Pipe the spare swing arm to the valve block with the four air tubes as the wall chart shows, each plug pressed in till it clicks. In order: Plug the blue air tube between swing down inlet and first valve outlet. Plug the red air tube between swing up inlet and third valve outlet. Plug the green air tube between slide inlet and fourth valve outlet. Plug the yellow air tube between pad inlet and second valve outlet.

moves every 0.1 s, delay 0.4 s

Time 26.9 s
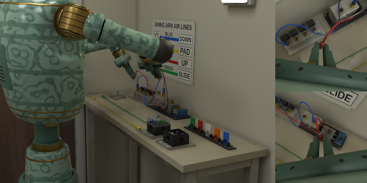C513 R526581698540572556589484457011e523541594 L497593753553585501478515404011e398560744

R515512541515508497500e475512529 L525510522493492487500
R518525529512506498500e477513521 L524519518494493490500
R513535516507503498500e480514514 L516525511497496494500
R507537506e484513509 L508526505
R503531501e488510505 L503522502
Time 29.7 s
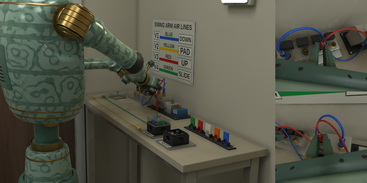C513 R529603732556546569578499437011e497556625 L511612768577563499498501400011e406570734

R500499500 L500500500
R500498500 L500499500
hold
hold
R500498500500500500513 L500499500500500500513
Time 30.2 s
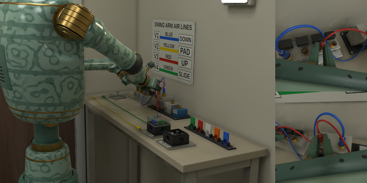C513 R529604732556547569578500437011e497557625 L511613768577563499498500400011e405570734

hold
hold
R499500499
R495497494 L493496500500500501500
R488491486499499500500e514502484 L482491500501501501500
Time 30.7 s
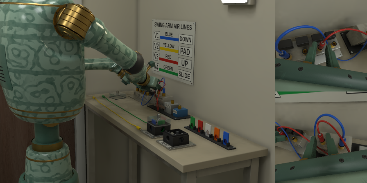C513 R529604732555548568578500437024e497556625 L511613768577564499498500400024e406570734

R483485478492497501500e522495480 L471485499505504506500
R478481473480492502500e526483483 L464481499510510515500
R478482467471488504500e527474487 L461481501513514522500
R482486460468486505500e525471488 L461485505515515524500
R488492453468486505500e522473488 L463491508515515524500
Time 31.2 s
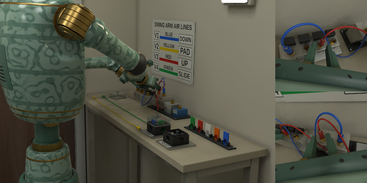C513 R525600727554551567579497439024e502556619 L504610769574567499496503400024e398569736

R493497447467486504500 L464495509515515524500
R497501444467486504504 L466499511515515525504
R500504444467486505500 L468501512515515525500
R502505443467486505503 L469503513515515524507
R502506442467487505500 L469504513515515524500
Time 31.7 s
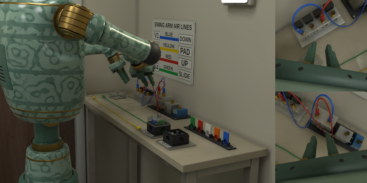C513 R517595705537584541591476467024e515543612 L484603771542591505466521408024e392557746

R502509442467487504500 L469505513516515524500
R503511443467487504500 L470507513516515524500
R503516445467487504500 L472510512515515525500
R502522448467487505500 L474514512515514525500
R502529455468487504503 L477519510515514524503
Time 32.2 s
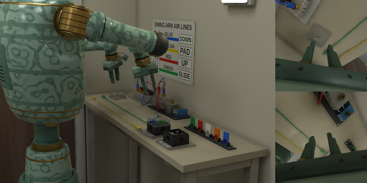C513 R517598675525597495597475506031e520535607 L468604778505597526434522428031e394552749

R502535464469487504500 L481525508515514522500
R501534475476490503500 L487526505512511517500
R500527486488495501500 L493523502
R500517494 L497515500
hold
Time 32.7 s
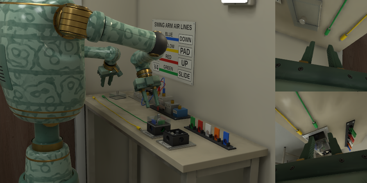C513 R519611650526582449592495539034e516539612 L455613784476582553412505452034e398555747

hold
hold
hold
R500506498500500500496 L500506500500501501488
R499512496 L500512501
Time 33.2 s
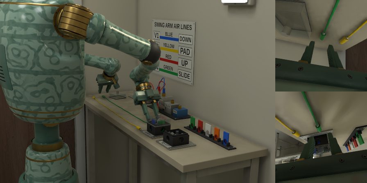C513 R519619647528576442590500543034e513545614 L453620785472577558410501456034e399558745

R498515497 L500514500
R499513499 L500511499
R500509500 L499508499
R500506499501500500500 L500505500
hold
hold
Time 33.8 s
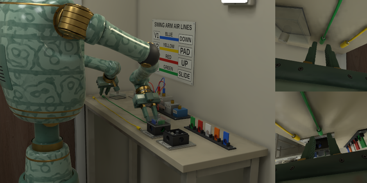C513 R519624646527576442590500543030e511548614 L453625785472577558410500457022e401560743

hold
R500499500500500500470 L499500500500500500478
hold
hold
R499500500 L500499499
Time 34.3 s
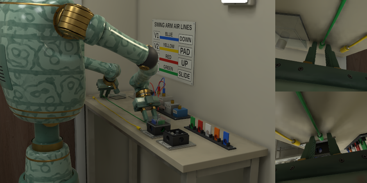C513 R519627646527577442590500543030e510550614 L453627785472576558410500457022e401560743

hold
hold
hold
hold
R500488501503501500500 L500487499498499498500
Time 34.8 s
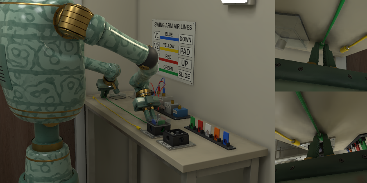C513 R519627646528577442590500543011e510550614 L453627785472576558410500457011e401560743

R499475502507503500500 L501474498496497494500
R500464505515507499500 L504462495492492487500
R499459509522512499500 L507456492488487481500
R500459516526514499500 L513453488486485478500
R502463522527514499500e516484470 L520456483485484477500
R505471530528514498500 L529465478484484476500
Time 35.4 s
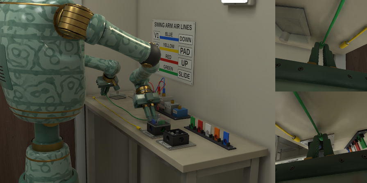C513 R519620647526581448591496540011e516543609 L454620784476581554411504454011e396557746

R508479537528514498500 L536474474484484476500
R510486541528513498500 L541481472484485476500
R511490541529513498500 L544485470484485475500
R513494540529513498500 L545487470484484475500
R516496539530514498500 L546486471485484475500
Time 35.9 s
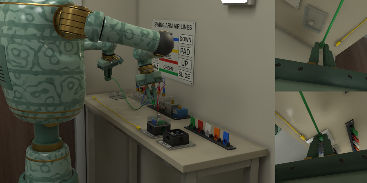C513 R520601658520597486598481511011e524535596 L464599776502596528433522429011e392550750

R519498539530514498500 L548486475485485475500
R522499538529513497500 L549487479485485475500
R525501537529513497500 L550491488484484475500
R527502536529513497500 L549498498485484475500
R525505531526512498500 L541513505487486478500
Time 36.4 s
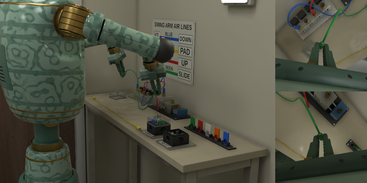C513 R526597678524594525596481480011e523541592 L485592762535593509463522410011e395554748

R520509524520509498500 L530528507490489482500
R514511515512505498500 L517536506495493489500
R508511507 L508537503
R504509503 L503530501500499499500
R502507501 L501521500
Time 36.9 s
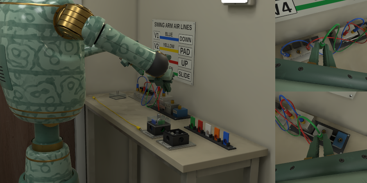C513 R540598698538569562586498450011e516556592 L512592758572569500497503400011e403566738

L499511500
R500501500 L499504500
hold
hold
hold
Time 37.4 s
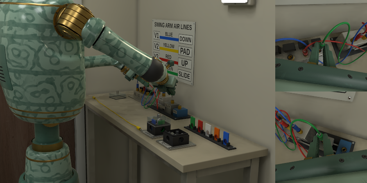C513 R544603701541564565585500447011e514558593 L515607759577564501501500400011e405571733

hold
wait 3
R500503499501500500500 L500504499
R500507499 L500507499
R500508499 L500508499
R500507500 L500508500
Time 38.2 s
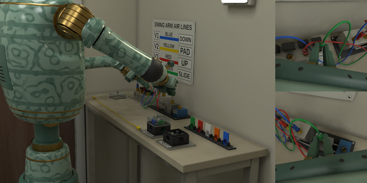C513 R544603701541564565585500447011e514558594 L515608759576564501502500400011e405571733

R500509500 L500510500
R499511499 L500511500
R499513499500500500500 L500513500500500500500
R499514499 L500514500
hold
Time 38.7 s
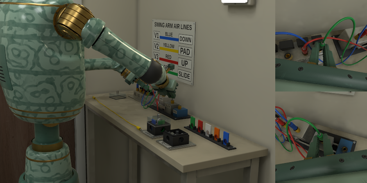C513 R544607701541563566585500447011e513560594 L515611759577564501501500400011e406571732

hold
R499503500e503495502 L500504500
R499499500 L500499500
R499498499
L500498500
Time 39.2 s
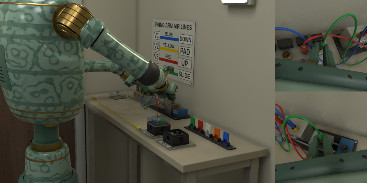C513 R544609701542561567585500447011e511561594 L515613759578563501501501400011e406572731

hold
hold
R499498499500500500513 L500498500500500500513
hold
hold
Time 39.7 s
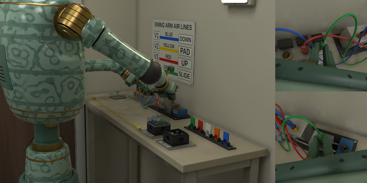C513 R544609701541563566585500447011e512560594 L515613759577564501501500400011e406572731

L499500499
R497496495 L493497499e493504498
R491491486499500500500 L483492499e481504502
R486486476493497501500 L472486499504503505500
R481481471483492501500 L464481499510510515500
R479481467475489502500 L460480501514514522500
